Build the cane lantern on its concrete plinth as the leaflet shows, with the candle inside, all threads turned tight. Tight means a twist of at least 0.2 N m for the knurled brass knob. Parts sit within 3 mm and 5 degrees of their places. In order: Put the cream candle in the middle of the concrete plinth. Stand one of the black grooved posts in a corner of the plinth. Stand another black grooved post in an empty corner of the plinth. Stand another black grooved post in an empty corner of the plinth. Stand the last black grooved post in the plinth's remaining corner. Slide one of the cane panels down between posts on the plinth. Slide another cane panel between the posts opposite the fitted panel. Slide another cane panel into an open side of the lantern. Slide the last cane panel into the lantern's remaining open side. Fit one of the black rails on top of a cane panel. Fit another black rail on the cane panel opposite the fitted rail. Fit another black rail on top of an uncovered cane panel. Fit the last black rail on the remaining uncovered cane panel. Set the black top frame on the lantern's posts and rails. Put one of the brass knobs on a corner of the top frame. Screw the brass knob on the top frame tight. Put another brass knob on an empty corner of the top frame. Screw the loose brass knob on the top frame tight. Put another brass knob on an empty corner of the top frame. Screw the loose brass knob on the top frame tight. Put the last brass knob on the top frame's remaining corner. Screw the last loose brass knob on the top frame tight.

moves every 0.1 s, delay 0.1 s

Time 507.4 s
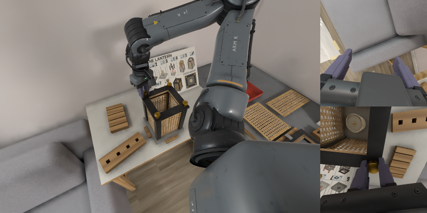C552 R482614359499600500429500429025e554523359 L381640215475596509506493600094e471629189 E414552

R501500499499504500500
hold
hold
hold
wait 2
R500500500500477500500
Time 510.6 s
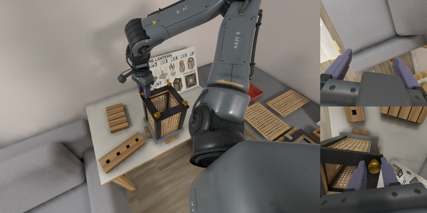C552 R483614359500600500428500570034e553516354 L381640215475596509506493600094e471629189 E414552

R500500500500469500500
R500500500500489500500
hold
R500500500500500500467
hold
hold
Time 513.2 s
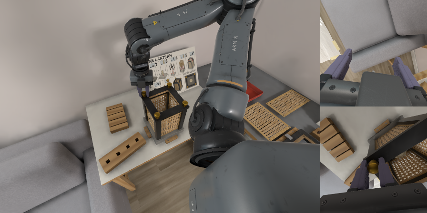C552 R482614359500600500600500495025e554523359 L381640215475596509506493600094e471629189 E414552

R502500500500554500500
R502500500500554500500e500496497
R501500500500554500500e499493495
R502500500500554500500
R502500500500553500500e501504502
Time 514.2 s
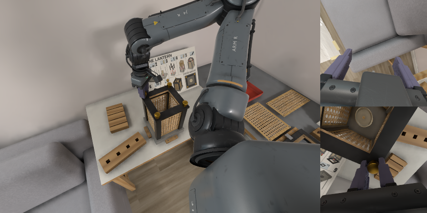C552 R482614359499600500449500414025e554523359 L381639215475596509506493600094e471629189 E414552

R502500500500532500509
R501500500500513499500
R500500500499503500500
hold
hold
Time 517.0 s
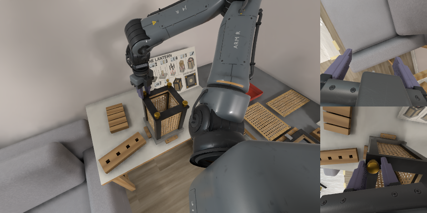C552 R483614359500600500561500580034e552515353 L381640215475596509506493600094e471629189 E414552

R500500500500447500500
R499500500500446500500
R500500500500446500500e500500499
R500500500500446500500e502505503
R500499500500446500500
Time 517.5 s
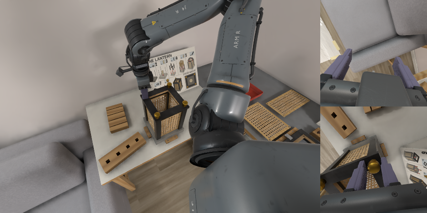C552 R483614359500600500464500593034e552516354 L381640215475596509506493600094e471629189 E414552

R500499500500446500500e499496498
R500500500500450500500e501504504
R500501500500469500500
R500500500500489500500
hold
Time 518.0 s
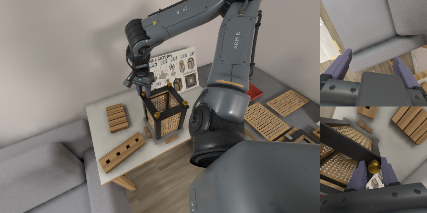C552 R482615359500600500405500531034e553517355 L381640215475596509506493600094e471629189 E414552

R500500500500500500467
hold
hold
hold
hold
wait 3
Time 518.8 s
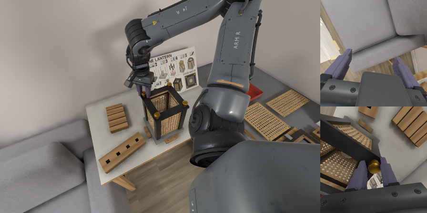C552 R482614359499600500404499529026e553517354 L381640215475596509506493600094e471629189 E414552

hold
hold
R501500499500504499500
R501500499499523499500
R501500500499543500500
R501500500500552500500
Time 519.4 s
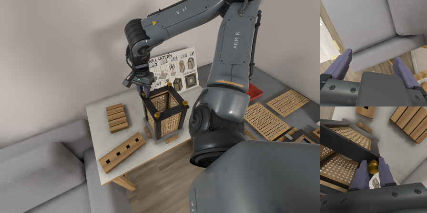C552 R482614359500600500410500543025e553517355 L381640215475596509506493600094e471629189 E414552

R501500500500554499500
R501500500500555499500
R501500500500555500500
R501500500500554500500
R501500500499553500500e500499498
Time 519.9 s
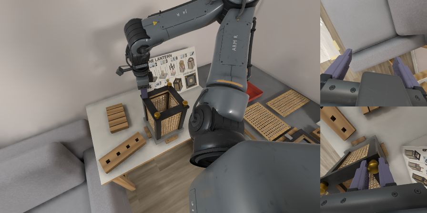C552 R482615359500600500489500599025e554522359 L381640215475596509506493600094e471629189 E414552

R501500500499554500500
R501500500500554500500e501502501
R501500500500554500500
R501500500500554500500e501496498
R501500500499554500500e500494496
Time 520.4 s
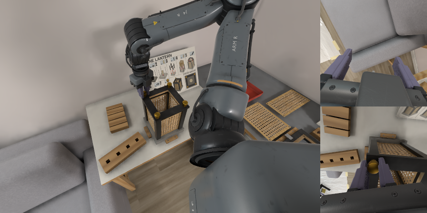C552 R482614359500600500579500561025e554524359 L381639215475596509506493600094e471629189 E414552

R501500500499554500500
R501500500500554500500
R501500500500554500500e500496497
R501500500500554500500
R502500500500554500500e501501500
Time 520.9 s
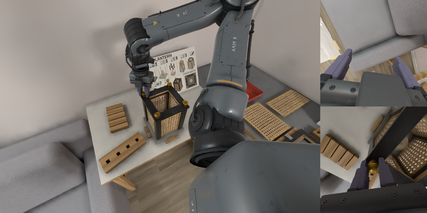C552 R482614359500600500593500463025e554523359 L381640215475596509506493600094e471629189 E414552

R502500500500554500500
R502500500500554500500e500496497
R502500500500554500500e499494496
R502500500500554499500
R502500500500554499500
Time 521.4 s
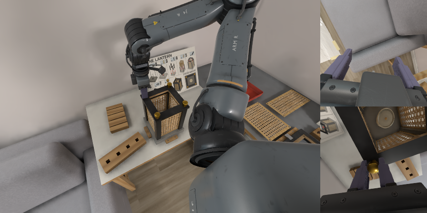C552 R482614359500600500517500401025e554522358 L381640215475596509506493600094e471629189 E414552

R502500500500554500500e500496497
R502500500500554500500e499493495
R502500500500550499510
R502500500500532499509
R502500500500513500500
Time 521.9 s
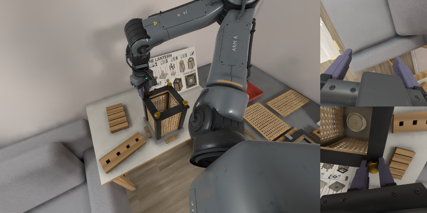C552 R482615359500600500432500427025e554523359 L381640215475596509506493600094e471629189 E414552

hold
hold
hold
hold
hold
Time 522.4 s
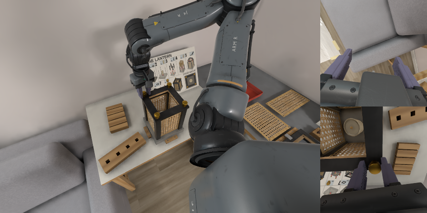C552 R483615359500600500419500442034e554524359 L381640215475596509506493600094e471629189 E414552

hold
hold
hold
R499500500
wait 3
R500500500500477500500
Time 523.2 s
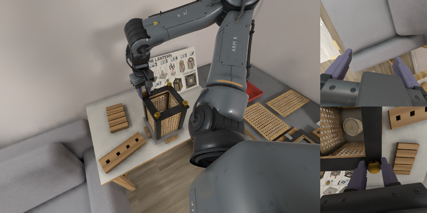C552 R482615359500600500419500441034e554524359 L381640215475596509506493600094e471629189 E414552

R500500500500454500500e498491494
R500500500500447499500
R500500499500446499500
R500500500500446500500
R500500500500446500500e499490492
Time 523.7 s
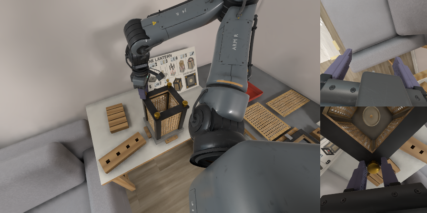C552 R482615359500600500491500400034e553520357 L381640215475596509506493600094e471629189 E414552

R500500500499446500500
R500500500500446500500
R500500500500446500500
R500500500500446500500e501501501
R500500500500446500500
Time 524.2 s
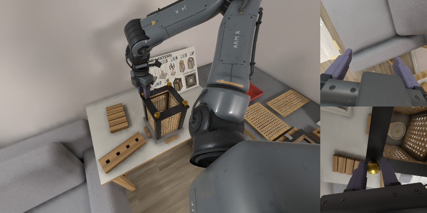C552 R482614359500600500574500433034e552515353 L381640215475596509506493600094e471629189 E414552

R500499500500446500500
R500499500500446500500e501502502
R500500500500446500500
R500500500500446500500
R500500500500446500500e499497498
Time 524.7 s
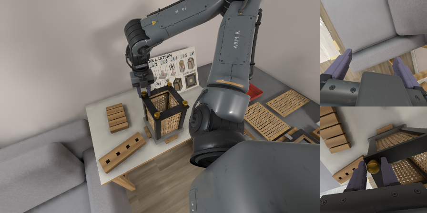C552 R482614359500600500592500539034e552516354 L381640215475596509506493600094e471629189 E414552

R500500500500446500500e502506504
R500500500500446500500
R500500500500446500500
R500500500500446500500e501502502
R500500500500446500500
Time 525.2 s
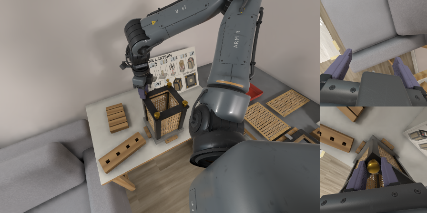C552 R482614359500600500514500599034e552515353 L381640215475596509506493600094e471629189 E414552

R500500500500446500500
R500500500500446500500e500501501
R500500500499446500500e502507505
R500500500500446500500
R500500500500450500500
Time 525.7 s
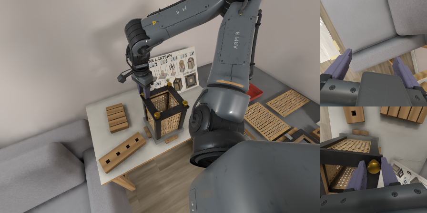C552 R482615359500600500422500563034e552516354 L381640215475596509506493600094e471629189 E414552

R500500500500469500500
R500500500500489500500
hold
R500500500500500500467
hold
hold
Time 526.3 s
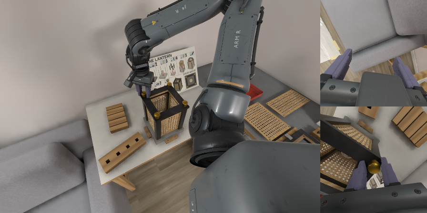C552 R482614359500600500404500529034e552514353 L381640215475596509506493600094e471629189 E414552

hold
hold
hold
R501500500500504499500
R501500500500523499500
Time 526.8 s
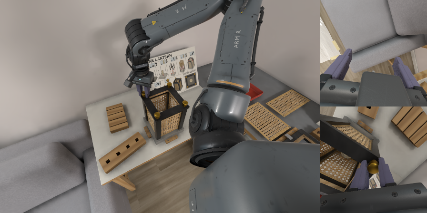C552 R482614359500600500405500530025e552514353 L381640215475596509506493600094e471629189 E414552

R501500500500543500500
R501500500500552500500
R501500500500554500500
R501500500500554500500
R501500500500554500500
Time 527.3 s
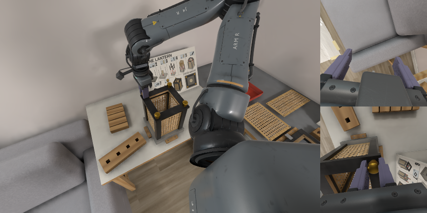C552 R482614359500600500450500587025e553518356 L381640215475596509506493600094e471629189 E414552

R501500500499554500500
R501500500499554500500
R501500500500554500500
R501500500500554500500e500504503
R501500500499554500500e499494496
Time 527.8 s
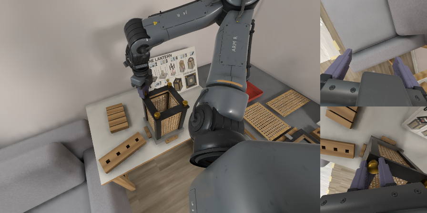C552 R482614359500600501557500582025e554523359 L381640215475596509506493600094e471629189 E414552

R501500500499554500500
R501500500500554500500
R501500500500553500500e501504502
R501500500500553500500e499494496
R501500500500554500500
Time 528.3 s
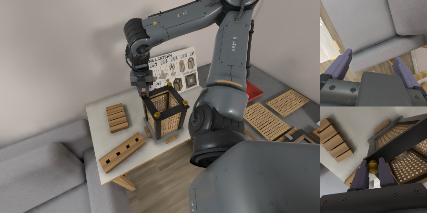C552 R482614359500600500600500495025e554524359 L381640215475596509506493600094e471629189 E414552

R501500500500554500500e501503502
R501500500500554500500e501503502
R501500500500554500500e500495497
R501500500500554500500
R501500500500554500500e501503502
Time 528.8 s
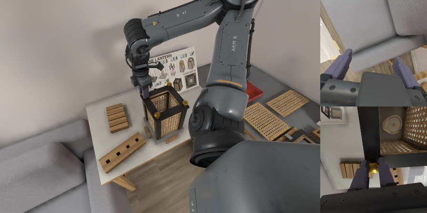C552 R482615359500600500547500412025e553523359 L381640215475596509506493600094e471629189 E414552

R501500500500554500500e501502501
R501500500500554500500e500494496
R501500500500554500500
R501500500500554500500
R501500500500550500510e501506503
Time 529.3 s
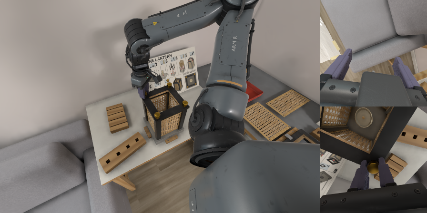C552 R482615359500600500449500414025e554523359 L381640215475596509506493600094e471629189 E414552

R501500500500532500509
R501500500500512500500
R501500500500503500500
hold
hold
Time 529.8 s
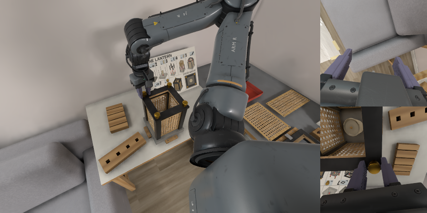C552 R483615359500600500419500441034e554525360 L381640215475596509506493600094e471629189 E414552

R499500500
hold
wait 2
R500500500500477500500
R500500500500454500500
R500500500500447500500
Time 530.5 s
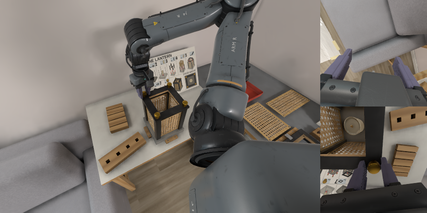C552 R482615359500600500428500430034e554524360 L381640215475596509506493600094e471629189 E414552

R500500500500447500500e498489493
R500500500500446500500
R500500500500446500500
R500500500500446500500
R500500500500446500500
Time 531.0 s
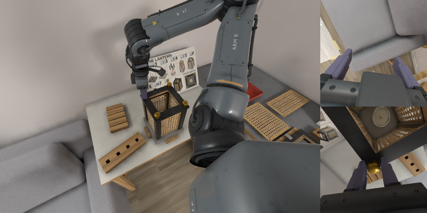C552 R482615359500600500522500402034e553520357 L381640215475596509506493600094e471629189 E414552

R500500500500446500500e497489492
R500500500500447500500
R500500500500447500500e500498498
R500500500500446500500e502504503
R500500500500446500500
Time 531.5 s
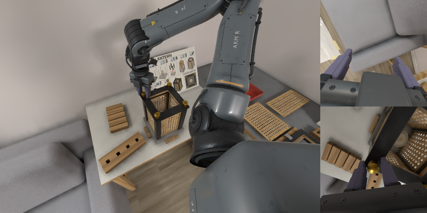C552 R482615359500600500595500468034e552516354 L381640215475596509506493600094e471629189 E414552

R500499500500446500500
R500500500500447500500e502503502
R500500500500447500500
R500500500500446500500
R500500500500446500500e501499500
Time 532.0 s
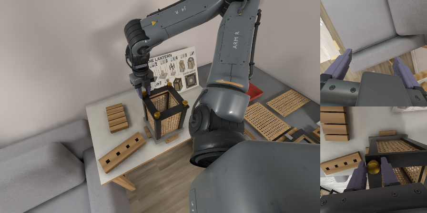C552 R482615359500600500577500564034e552516354 L381640215475596509506493600094e471629189 E414552

R500500500500447500500e503505504
R500500500500446500500
R500500500500446500500
R500500500499446500500e501503503
R500500500499446500500
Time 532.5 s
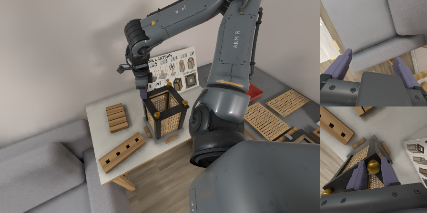C552 R482615359500600501485499599034e552515353 L381640215475596509506493600094e471629189 E414552

R500500500500447500500
R500500500500447500500e500500500
R500500500500450500500e502506504
R500500500500469500500
R500500500500489500500
